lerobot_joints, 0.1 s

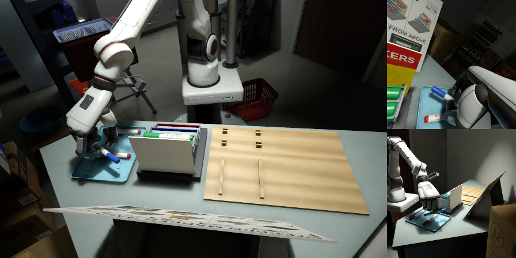R joints 31 14 101 -19 27 13, 638 -340 61, 10 -3 -99, 76 -65 9, 2, tips 24 49 155, 26 81 156, 9 64 91, -14 60 81, -31 58 74. Torso joints 340. Base. Camera 1128 -48 593, -73 -2 -69, 4 100 -7
{"j1.pos": 30.8, "j2.pos": 13.6, "j3.pos": 101.3, "j4.pos": -19.1, "j5.pos": 27.0, "j6.pos": 13.0, "grip.pos": 1, "thumb_x.pos": 24.2, "thumb_y.pos": 49.1, "thumb_z.pos": 154.6, "index_x.pos": 26.0, "index_y.pos": 81.1, "index_z.pos": 156.4, "middle_x.pos": 9.1, "middle_y.pos": 63.7, "middle_z.pos": 91.3, "ring_x.pos": -14.1, "ring_y.pos": 60.3, "ring_z.pos": 81.5, "little_x.pos": -31.1, "little_y.pos": 58.4, "little_z.pos": 73.8, "t1.pos": 340.3, "forward.pos": 0.0, "left.pos": 0.0, "turn_left.pos": 0.0}

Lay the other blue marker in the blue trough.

{"j1.pos": 27.6, "j2.pos": 12.0, "j3.pos": 101.7, "j4.pos": -38.1, "j5.pos": 35.2, "j6.pos": 35.8, "grip.pos": 0, "thumb_x.pos": 25.3, "thumb_y.pos": 52.5, "thumb_z.pos": 153.4, "index_x.pos": 26.7, "index_y.pos": 77.2, "index_z.pos": 154.5, "middle_x.pos": 9.0, "middle_y.pos": 63.0, "middle_z.pos": 92.0, "ring_x.pos": -14.4, "ring_y.pos": 59.8, "ring_z.pos": 81.6, "little_x.pos": -30.6, "little_y.pos": 58.4, "little_z.pos": 73.7, "t1.pos": 340.3, "forward.pos": 0.0, "left.pos": -0.1, "turn_left.pos": 0.0}
